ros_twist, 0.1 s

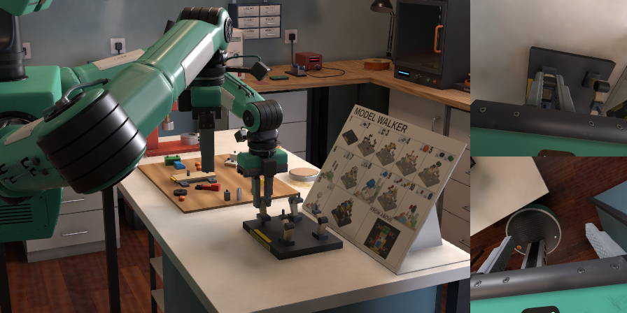R 398 -299 1110, 0 0 -100, -14 -99 0, 110. L 592 75 873, 0 -1 -100, 98 18 0, 17. Base. Camera 215 -1369 1425, 20 94 -28, 98 -21 -1

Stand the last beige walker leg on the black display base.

right_twist: {linear: {x: 0.000, y: 0.000, z: 0.000}, angular: {x: 0.00, y: 0.00, z: 0.00}}
right_gripper: {position: 0.110}
left_twist: {linear: {x: -0.002, y: -0.009, z: -0.014}, angular: {x: 0.01, y: 0.01, z: 0.08}}
left_gripper: {position: 0.000}
cmd_vel: {linear: {x: 0.000, y: 0.000}, angular: {z: 0.00}}
